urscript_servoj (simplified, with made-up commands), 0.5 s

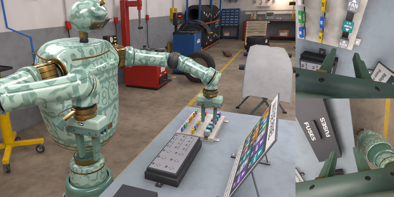R joints 110 84 -97 124 -123 117 -92, 355 -383 221, -1 0 -100, -100 -6 1, 40. L joints 86 40 -88 80 116 -102 -17, 548 255 107, -1 -1 -100, 100 2 -1, 41. Torso joints 359. Base. Camera 819 -911 618, -43 84 -32, 90 45 -3
right: servoj([1.9286, 1.4575, -1.6953, 2.1636, -2.1536, 2.0463, -1.6106])
right: rq_move(163)
left: servoj([1.5068, 0.6977, -1.5381, 1.3985, 2.0177, -1.7789, -0.2920])
left: rq_move(161)
set_torso([0.359])
set_base([0.000, 0.000, 0.0000])

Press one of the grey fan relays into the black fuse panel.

right: servoj([1.9301, 1.4580, -1.6949, 2.1660, -2.1557, 2.0491, -1.6132])
left: servoj([1.4832, 0.7006, -1.5338, 1.3998, 1.9865, -1.7555, -0.3257])
